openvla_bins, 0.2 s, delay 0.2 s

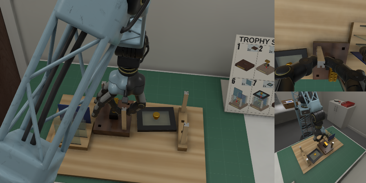R -43 62 1125, -9 72 69, -99 -13 1, 9, tips 0 -16 175, 30 95 176, 0 16 177, -30 98 175. Camera 963, 3 -72 -70

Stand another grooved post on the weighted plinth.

128 127 128 128 128 128 14 128 105 140 128 128 128 128 162 149 128 128 128
